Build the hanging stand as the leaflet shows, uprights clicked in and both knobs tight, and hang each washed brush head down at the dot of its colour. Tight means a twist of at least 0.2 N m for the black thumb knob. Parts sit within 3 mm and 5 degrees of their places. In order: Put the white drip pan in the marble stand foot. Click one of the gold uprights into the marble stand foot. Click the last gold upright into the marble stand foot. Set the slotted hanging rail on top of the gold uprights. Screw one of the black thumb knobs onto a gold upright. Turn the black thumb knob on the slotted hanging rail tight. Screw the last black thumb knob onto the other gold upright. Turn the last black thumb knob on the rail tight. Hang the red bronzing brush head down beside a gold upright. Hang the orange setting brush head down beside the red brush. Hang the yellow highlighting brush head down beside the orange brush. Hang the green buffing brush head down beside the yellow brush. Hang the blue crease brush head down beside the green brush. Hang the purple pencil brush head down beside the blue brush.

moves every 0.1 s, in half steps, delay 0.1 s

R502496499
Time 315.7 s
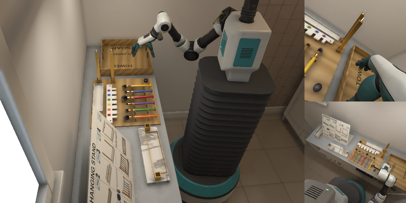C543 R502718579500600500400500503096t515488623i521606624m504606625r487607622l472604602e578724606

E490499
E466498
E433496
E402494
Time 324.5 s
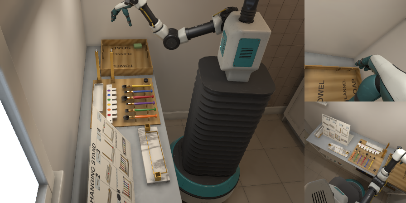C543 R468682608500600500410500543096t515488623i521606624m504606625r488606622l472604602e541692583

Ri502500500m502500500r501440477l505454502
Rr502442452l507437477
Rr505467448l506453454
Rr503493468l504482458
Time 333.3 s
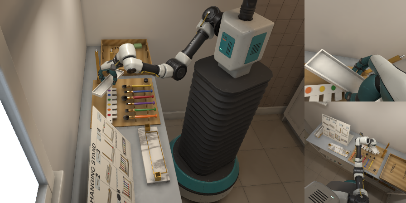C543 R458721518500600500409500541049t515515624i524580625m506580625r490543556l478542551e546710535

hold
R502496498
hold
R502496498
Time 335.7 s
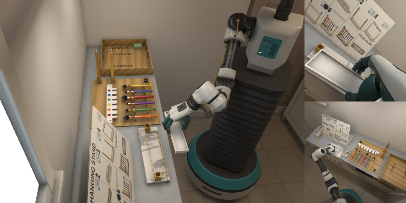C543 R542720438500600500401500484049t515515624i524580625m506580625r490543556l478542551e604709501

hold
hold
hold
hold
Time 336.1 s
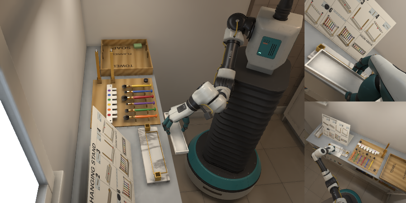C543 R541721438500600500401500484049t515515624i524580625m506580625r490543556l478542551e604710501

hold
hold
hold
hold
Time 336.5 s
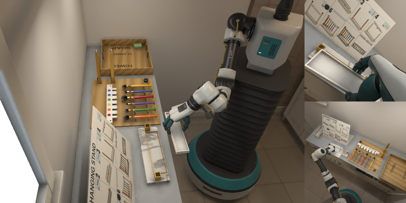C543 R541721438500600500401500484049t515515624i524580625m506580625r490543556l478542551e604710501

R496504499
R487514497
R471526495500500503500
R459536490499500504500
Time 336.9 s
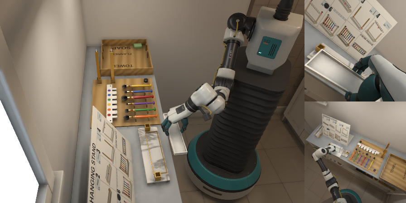C543 R537724437499600500401499484049t515515624i524580625m506580625r490543556l478542551e602710502

R453544488498500506500
R450546489
R452544490499500504500
R455544490498500506500
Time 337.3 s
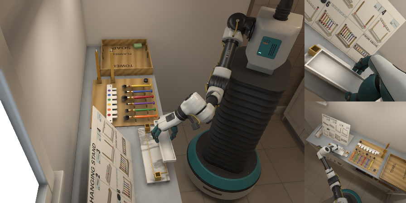C543 R526735434497600500401497484049t515515624i524580625m506580625r490543556l478542551e596708503

R468540492
R479534494
R491528498
R500524500
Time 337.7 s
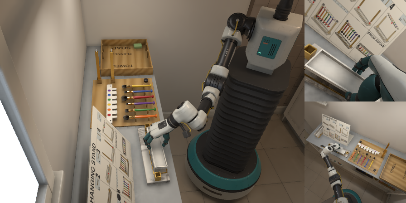C543 R520744433495600499401495484049t515515624i524580625m506580625r490543556l478542551e593707503

R503516502
R503508500499498502500
hold
hold
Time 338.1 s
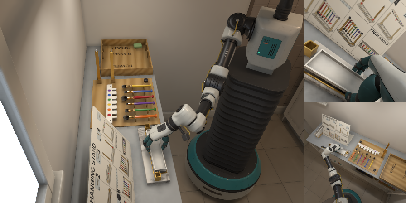C543 R520747433494600499402494483049t515515624i524580625m506580625r490543556l478542551e593708504

hold
R503496502
hold
hold
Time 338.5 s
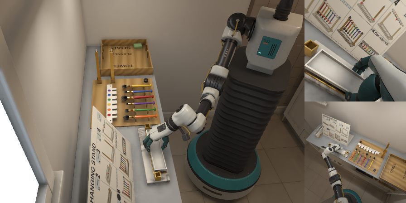C543 R520747433494600499402494483049t515515624i524580625m506580625r490543556l478542551e593708504

R503498502
R503502502500502503500
R504504501
R504504501
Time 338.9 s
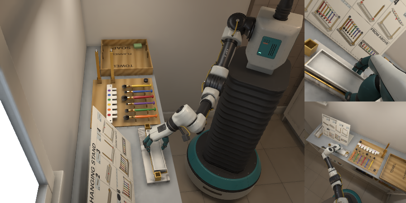C543 R520748433493600499402493484049t515515624i524580625m506580625r490543556l478542551e593708504

R503504502
R502504501
hold
R502498501
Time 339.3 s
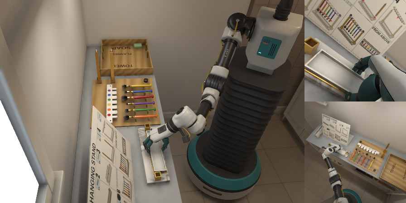C543 R520749433493600499402493484049t515515624i524579625m506580625r490543556l478542551e593708504

hold
hold
hold
R502496501501500498500
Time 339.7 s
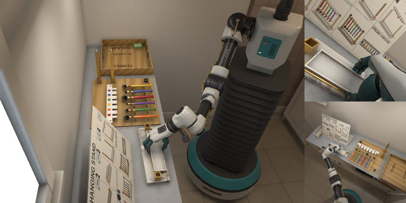C543 R520750433493600499402493484049t515515624i524579625m506580625r490543556l478542551e593708504

R502494501501500496500
R502494501500500490500
R502494501500500490500
R502496501
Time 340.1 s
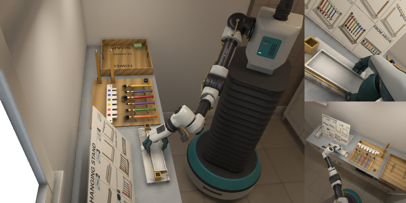C543 R520749433499600500401499484049t515515624i524579625m506580625r490543556l478542551e592706503

R503500500501500498500
R503504500501500498500
R502496501500500500500
hold
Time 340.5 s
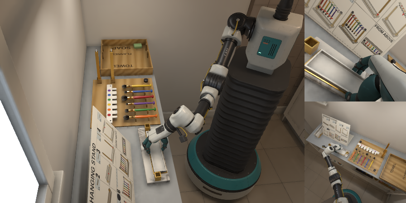C543 R520750433500600500401500484049t515515624i524579625m506580625r490543556l478542551e591706503

hold
R504494501
hold
hold
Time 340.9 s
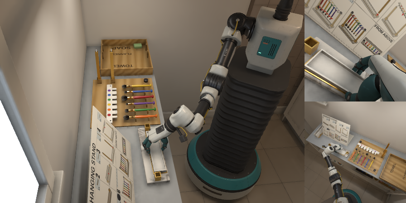C543 R520750433500600500401500484049t515515624i524579625m506580625r490543556l478542551e591706503

Rt502512498i499494499m500494499
Rt501505500i500497500m500498500
Rt500499500i500501500m500501500
Rt500497500i500503500m500503500
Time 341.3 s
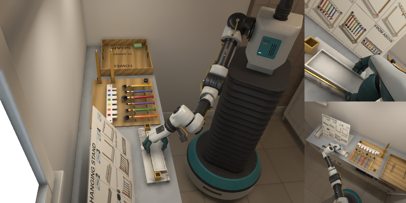C543 R520750433500600500401500484051t516514624i524580625m506581625r490543556l478542551e591706503

Rt500496500i500505500m500505500
Rt500492500i500507500m500507500r500499504l500499503
Ri500505500m500504500
R502496501501500498500t500496500m500502500r500498507l501498506
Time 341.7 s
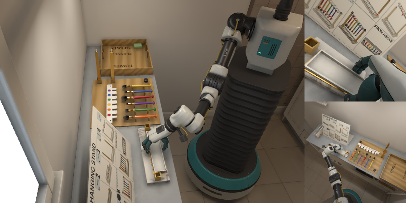C543 R520749433500600500401500484065t515507624i524587625m506587625r490542559l478541553e591706503

Rl500499503
Rr500501503
Rr500500502l500500502
R503490502r500500502
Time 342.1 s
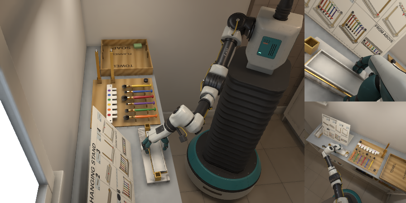C543 R520749433501600501401501484066t515506624i524588625m506587625r490542564l478540556e591705503

R503480502
R502462501l501500502
R503444500r500499501
R502444501
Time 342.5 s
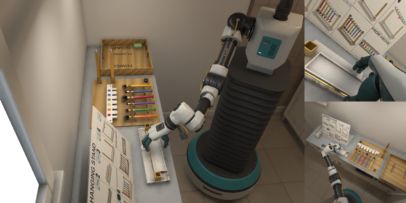C543 R520743433501600501401501484066t515506624i524588625m506587625r490541565l479540559e591705502

R502456501
R502476501500500500500
R503488500
hold
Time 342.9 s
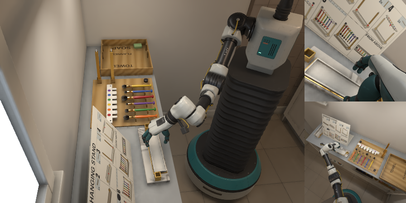C543 R520737433501600501401501484066t515506624i524588625m506587625r490540566l479540559e590703501

hold
R503496502
hold
hold
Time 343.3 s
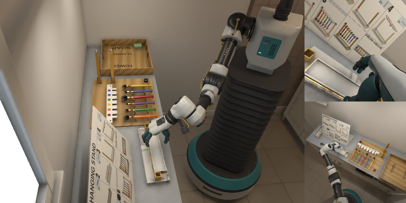C543 R520737433501600501401501484066t515506624i524588625m506587625r490540566l479540559e591704502

Rt499497500i498504501m499490497
Rt499491501i495511501m498473486
Rt500485499i494515499m499460463
Rt500486498i493512497m501469457
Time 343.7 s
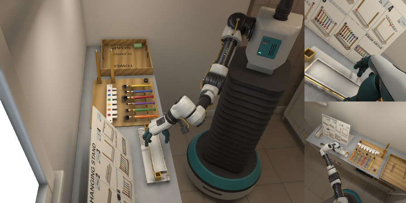C543 R520737433501600501401501484066t515497625i520599626m505558609r490540566l479540559e591704502

Rt501491498m501485470
Rt500495499
Rm500499494
Ri500501500m500500495
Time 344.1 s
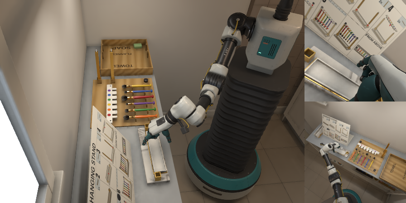C543 R520737433501600501401501484072t515488623i515605623m506543578r490540566l479540559e591704502

hold
hold
hold
hold
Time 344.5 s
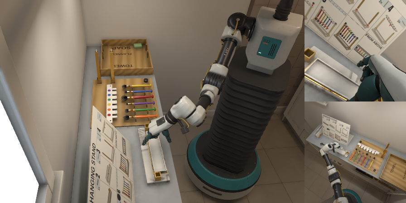C543 R520737433501600501401501484072t515488623i515606623m506544574r490540566l479540559e591704502

hold
R495484509500496500500t500512501i500482502
R487470520499494502500
R475450534499490502500t500514501i500485501
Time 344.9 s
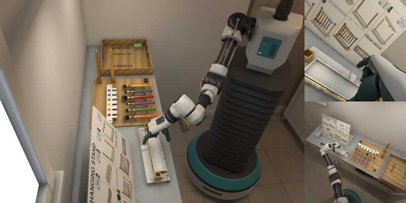C543 R519734435500600500402500482055t515497624i515591625m506544574r490540566l479540559e589704503

R465432547500486500500t500512500i500488500
R458420553500484500500t500513500i500488500
R459420554500484500500t500512500i500488500
R459418554500484500500t500511500i500489500
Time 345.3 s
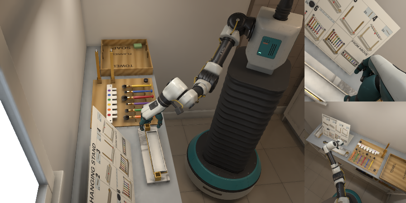C543 R510719446500600500404500471034t515512624i515577626m506544574r490540566l479540559e580705509

R458418553500484500500t500510500i500495500
R458418553500482500500t500509500i500495500
R459420554500482500500t500500499i500495499
R460420553499484502500t501504499i501489498m500500498r500500498l500500498
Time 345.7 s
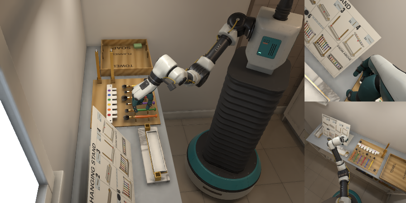C543 R500702457500600500409500458020t515522624i515570625m506543574r490540566l479540559e568699515

R461424549499486502500t500501500i500498500m501500500r501500500l500499500
R472442539500490500500t500507499i500496499m500500499r500500499l500500499
R483462525500492500500t500499501i499503501m500500501r500500501l500500501
R494480511t500501501i499504501
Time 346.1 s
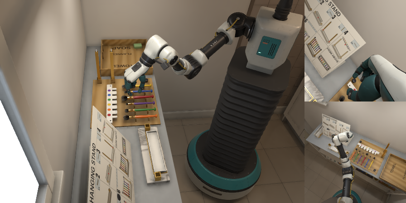C543 R493690465500600499413499450014t515525624i516565625m506543573r490540565l478539559e560692520

Rt500499501
R504496501i500502500
hold
hold
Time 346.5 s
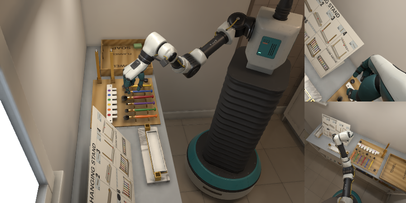C543 R493690466500600499413499450017t515524625i515569625m506543574r490540566l478539559e559692520

hold
R503496502
hold
R502496501
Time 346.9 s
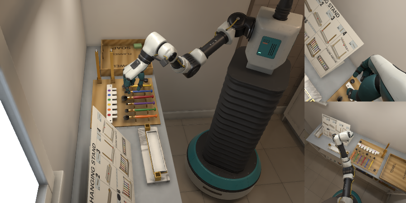C543 R493690466500600499413499450017t515524625i515569625m506543574r490540566l478539559e559692520

hold
hold
hold
B499498496
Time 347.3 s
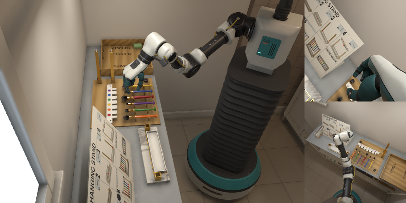C543 R492690466500600499413499450017t515524625i515569625m506543574r490540566l478539559e559692520

B498492484
B495483468
B492475454
B490470443
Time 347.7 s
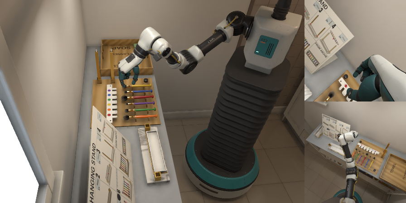C543 R481690486499600500409499458017t515524625i515569625m506543574r490540566l478539559e552692535

B488467435
R506496501 B487465432
R510494498500500500500 B488466435
B490471443
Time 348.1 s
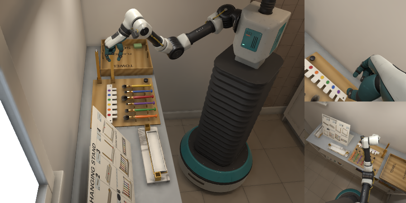C543 R462690536500600499403500477017t515524625i515569625m506543574r490540566l478539559e541692569

B492477454
B494484469
B497493486
hold
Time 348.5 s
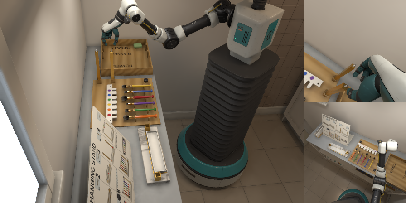C543 R457690562500600499401500487017t515524625i515569625m506543574r490540566l478539559e539692586

hold
hold
hold
hold
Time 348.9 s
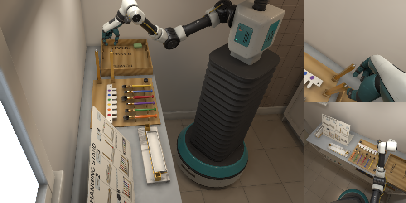C543 R457690561500600500401500487017t515524625i515569625m506543574r490540566l478539559e539692586

hold
hold
hold
R505504497
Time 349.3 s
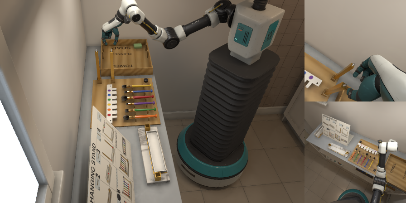C543 R457690561500600500401500487017t515524625i515569625m506543574r490540566l478539559e539692586

R505516497
R505528497
R506534495500502500500
R505536497
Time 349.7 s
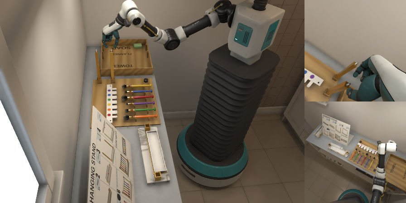C543 R457696560500600500401500487017t515524625i515569625m506543574r490540566l478539559e541696587

R504530499
R504526499
R504524499
R504518499
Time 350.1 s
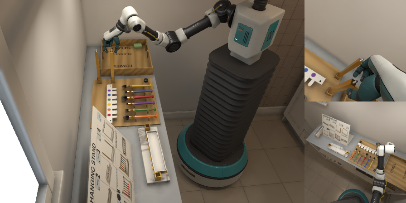C543 R457703560500600500401500488017t515524625i515569625m506543574r490540566l478539559e543700589

R502508501
R502502501
hold
R504496499
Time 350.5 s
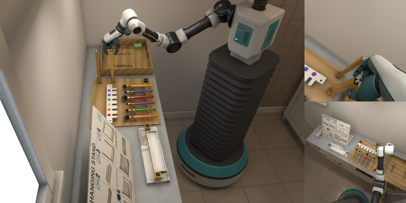C543 R457705560500600500401500488017t515524625i515569625m506543574r490540566l478539559e543701590

hold
Rt500502500i500499500
R504498501t500506499i500495499m500500499r500500499
R504498501500498500500t500506500i500496500m500500501r500500501
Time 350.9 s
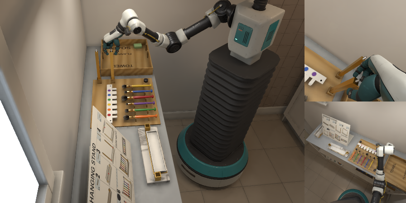C543 R457705560500600500401500488015t515526624i515568625m506543574r490540566l478539559e543701590

Rt500505500i500496500m500500501
R502496501t500504500i500497500r500500501
Rt500504500i500496500
Rt500504500i500496500
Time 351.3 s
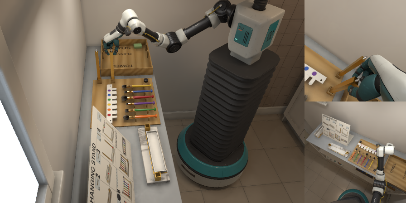C543 R457705561500600500401500487006t515532624i516563625m506543575r490540567l478539559e543701590

Rt500504500i500496500
Rt500501500i500499500
Rt500505498i500496498m500500499r500500499
Rt500509497i501491497m500500497r500500497l501500498
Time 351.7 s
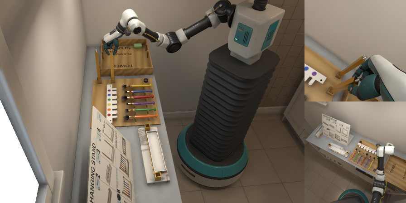C543 R457705561500600500401500487004t515533625i515562625m506543575r490540566l478539559e543701590

Rt501511496i502489496
R504494501i502490497m500500497r500500497l501500497
R504486501m500500497r500500497
R504476499m500500497r500500497l501500498
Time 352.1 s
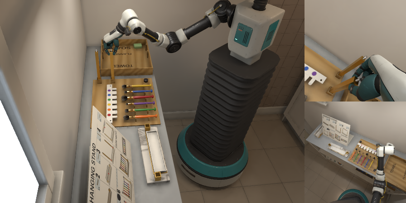C543 R457705561500600500401500487003t515535624i516561625m506544571r490540563l479539556e543701590

R502460499m500500497r500500497l500500498
R502446499
R504436493500496500500m500500497r500500497l500500498
R507434483500490500500
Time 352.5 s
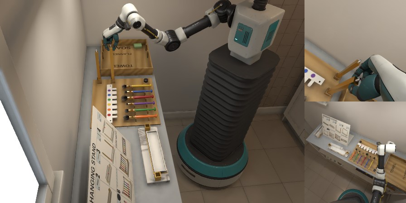C543 R457695560500600500401500486003t515535624i516561625m506544568r490540560l479540554e540695587

R512442458500474500500m500500497r500501498l500501498
R518456432500458500500
R522470411500446500500m500501497r500501499l500501498
R523478400500440500500
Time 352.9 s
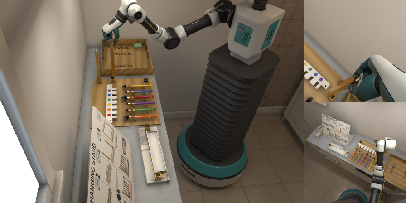C543 R460686547500600500409500458003t515535624i516561625m507544564r490541558l478541552e539688578

R524482397499438502500r499501499l500501499
R526484397499436502500
R525484399500438500500
R523482407498442499500t502510497r500501499
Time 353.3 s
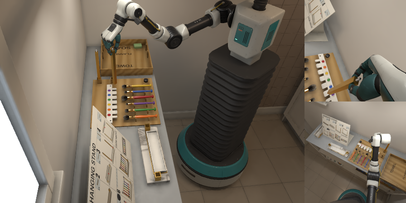C543 R465683524500600501439501421003t515535624i516561625m507545563r490541557l478541551e540678566

R518486430498456501500
R513490454498472501500
R508494479500486500500
hold
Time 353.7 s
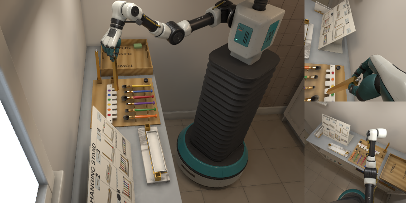C543 R467681513500600500459500409003t516535624i516561625m507545563r490542556l478542551e540669561

hold
hold
B503500507
B507501519
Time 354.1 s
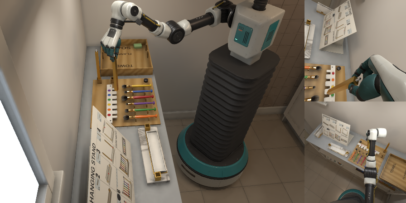C543 R467681512500600500460500408003t516535624i516561625m507545563r490542556l478542551e540669560

B512502532
B516504545
R502496494 B520505555
B523505563
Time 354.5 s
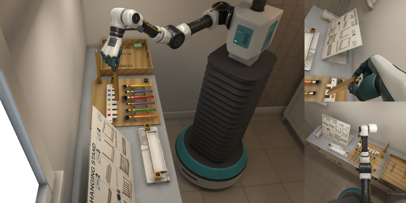C543 R473681483500600500472500404003t516535624i516561625m507545563r490542556l478542551e538669541

B525505570
B526506573
B527506575
B526506572
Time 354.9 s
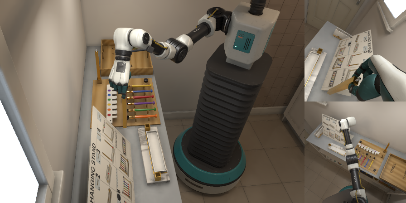C543 R490681437500600500494500400003t516535624i516561625m507545563r490542556l478542551e541669508

B524506567
B522505562
B519504552
B515503541
